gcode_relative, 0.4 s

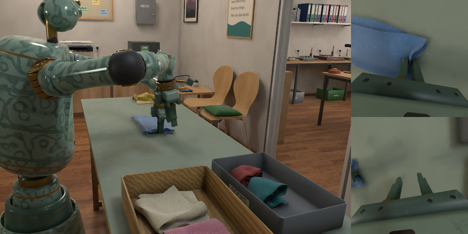R 494 -236 142, 17 3 -98, 2 -100 -2, 41. L 531 38 17, 1 22 -97, -4 -97 -23, 11. Base. Camera 148 -1268 469, 32 91 -28, 95 -32 2

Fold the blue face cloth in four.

T2 G91 G1 X0.5 Y3.1 Z-0.3 A0.8 B-0.2 C0.0 S7.0
